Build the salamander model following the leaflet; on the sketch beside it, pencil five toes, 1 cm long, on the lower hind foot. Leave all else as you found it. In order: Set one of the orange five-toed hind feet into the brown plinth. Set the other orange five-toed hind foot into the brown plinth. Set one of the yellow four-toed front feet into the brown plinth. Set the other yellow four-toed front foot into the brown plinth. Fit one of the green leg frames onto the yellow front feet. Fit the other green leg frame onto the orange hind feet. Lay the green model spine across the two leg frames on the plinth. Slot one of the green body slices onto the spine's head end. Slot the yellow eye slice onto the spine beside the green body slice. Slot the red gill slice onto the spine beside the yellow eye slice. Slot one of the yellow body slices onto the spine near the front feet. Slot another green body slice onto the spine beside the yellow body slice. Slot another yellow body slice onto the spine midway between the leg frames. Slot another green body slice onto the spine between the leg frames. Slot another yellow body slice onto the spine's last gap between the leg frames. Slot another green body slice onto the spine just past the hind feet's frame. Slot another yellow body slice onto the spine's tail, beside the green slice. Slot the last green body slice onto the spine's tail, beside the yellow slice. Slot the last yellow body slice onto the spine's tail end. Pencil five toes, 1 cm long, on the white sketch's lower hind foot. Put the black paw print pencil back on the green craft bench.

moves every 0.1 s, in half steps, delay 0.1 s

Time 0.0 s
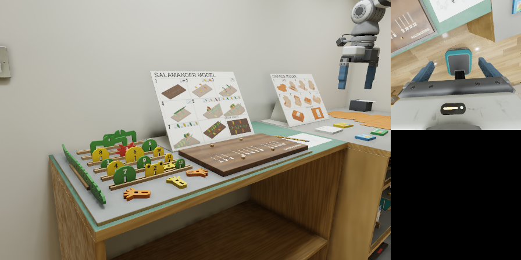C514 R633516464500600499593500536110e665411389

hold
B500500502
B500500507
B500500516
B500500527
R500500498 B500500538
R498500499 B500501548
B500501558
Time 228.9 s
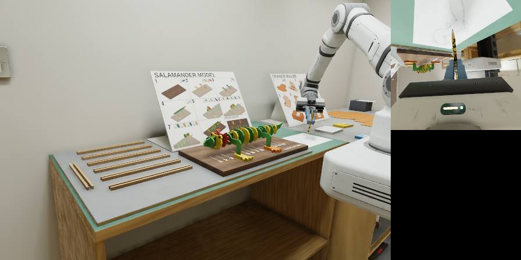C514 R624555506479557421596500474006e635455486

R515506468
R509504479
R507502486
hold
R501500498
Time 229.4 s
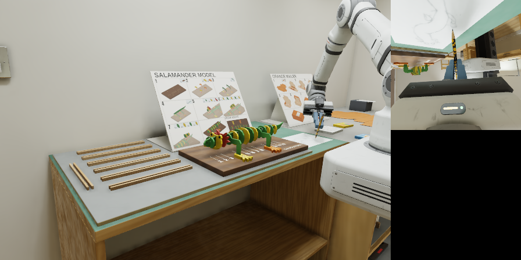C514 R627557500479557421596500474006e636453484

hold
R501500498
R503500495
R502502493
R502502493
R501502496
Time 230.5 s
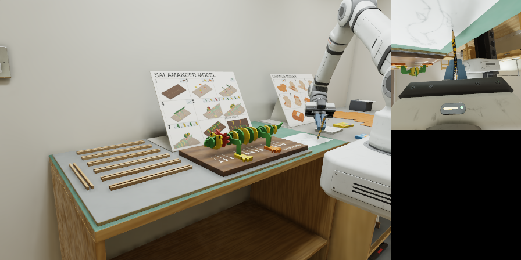C514 R628558498479557421596499474006e637453484

R501504496
R501504494
R500504492
R501504487
R501504485
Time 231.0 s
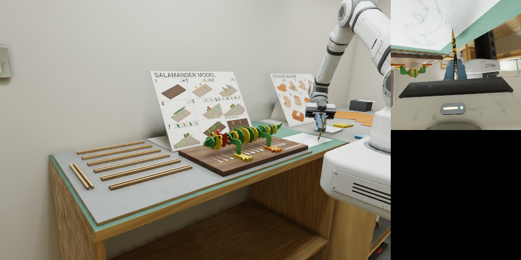C514 R628559496479558421596500474006e637452484

R503504485
R503504485
R501504487
R500504490
R501502494
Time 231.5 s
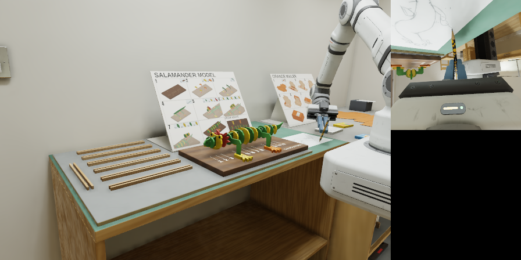C514 R628560493479558421596500474006e637451483

R501498496
R500492500
R498490507
R495490512
R495494512
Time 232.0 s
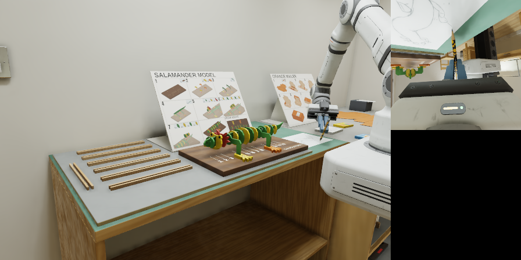C514 R628559493479557421596499474006e637451483

R495496512
R496498509
R498500507
R497502505
hold
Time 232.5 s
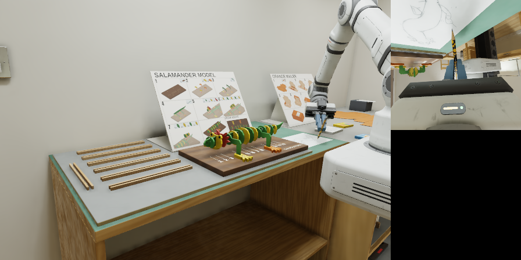C514 R627558495479557421596499474006e636452484

R499504502
hold
R500506500
R500506498
hold
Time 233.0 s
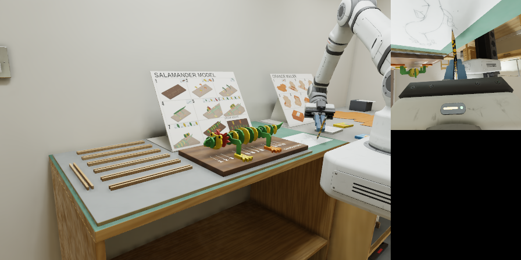C514 R627560496479557421596499474006e636453484

R500504498
R499504496
R499504494
R500504492
R499504488
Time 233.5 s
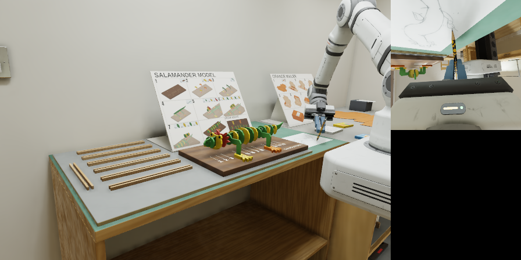C514 R626561495479558421596499474006e636453484

R499504486
R499504486
R499504488
R500504490
R498504490
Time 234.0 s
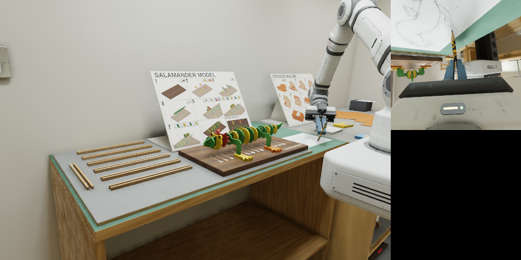C514 R626561492479558421596499474006e636452484

R498500492
R499498494
R500492500
R499490506
R499492506
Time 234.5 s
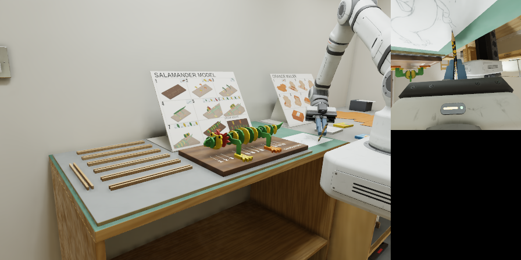C514 R626561491479557421596499474006e636451483

hold
hold
R501498506
R500496510
R501498512
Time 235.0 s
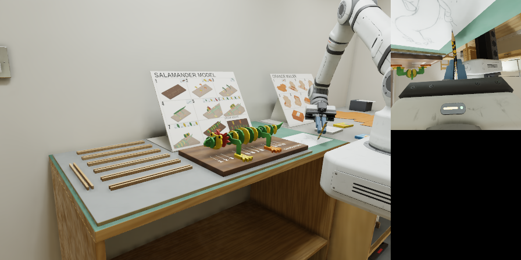C514 R626560493479557421596499474006e636451483

R500498510
R499500506
R499500504
R499502502
R499504502
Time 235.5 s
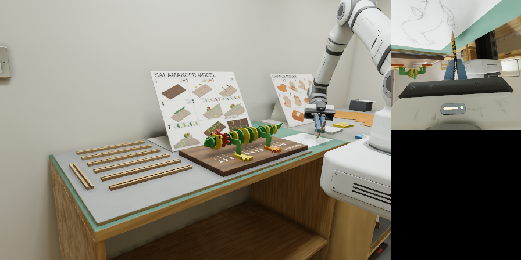C514 R626560494479557421596499474006e636452484

R499506502
R500506500
R500504498
R500502498
R500504498
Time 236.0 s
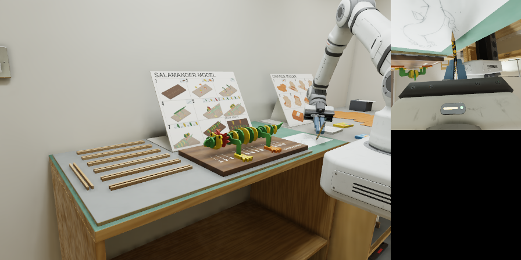C514 R625561494479557421596499474006e636453485

R500504498
R499504496
R496504493
R496504491
R495504489
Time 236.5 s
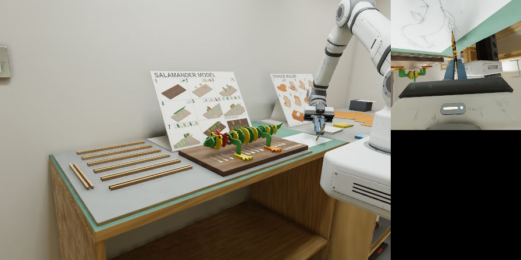C514 R625562493479558421596499474006e635453484

R495504487
R495504487
R498502490
R498502492
R498500492
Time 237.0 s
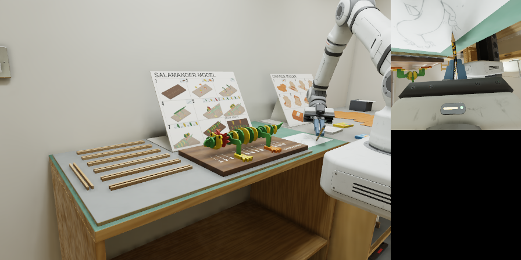C514 R624563491479558421596499474006e635452484

R497498495
R500494500
R502490508
R505490511
R505494511
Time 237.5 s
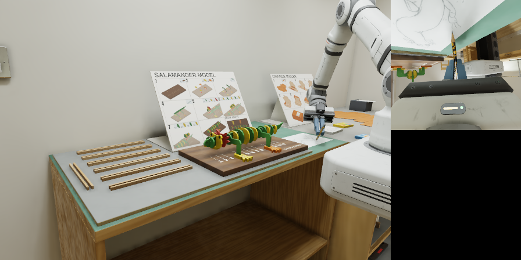C514 R624561492479557421596499474006e635452484

R504496509
R502498508
R501500506
R501502506
R501502504
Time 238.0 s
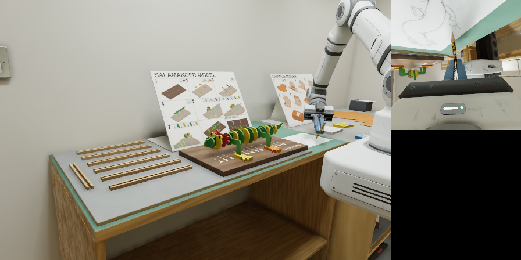C514 R625561494479557421596499474006e635452484

R500504502
R500504500
R500504500
R498504500
R498504499
